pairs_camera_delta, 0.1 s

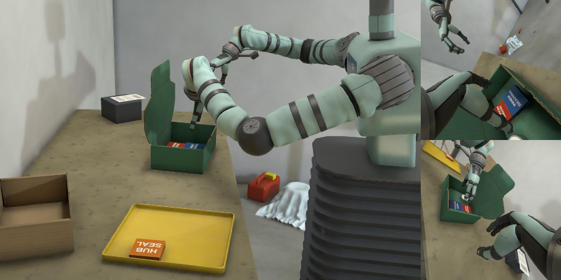R 14 -188 1609, -18 95 24, -80 0 -60, 36, tips 13 15 105, 18 64 105, 4 64 105. L -48 -52 1421, -21 91 35, -13 33 -94, 81, tips 13 10 103, 18 -88 105, 4 -89 106. Base. Camera 537, 4 -94 -34

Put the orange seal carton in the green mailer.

R: position x=+0 y=+0 z=+0 rotation rx=+0.1 ry=+0.0 rz=+0.0 grip=-1 thumb thumb_x=+0 thumb_y=+0 thumb_z=+0 index index_x=+0 index_y=+0 index_z=+0 middle middle_x=+0 middle_y=+0 middle_z=+0 | L: position x=-2 y=-10 z=-44 rotation rx=+0.4 ry=-5.5 rz=-2.0 thumb thumb_x=+0 thumb_y=+1 thumb_z=+0 index index_x=+0 index_y=+0 index_z=+0 middle middle_x=+0 middle_y=+0 middle_z=+0 | base forward=+0 left=+0 turn_left=+0.0
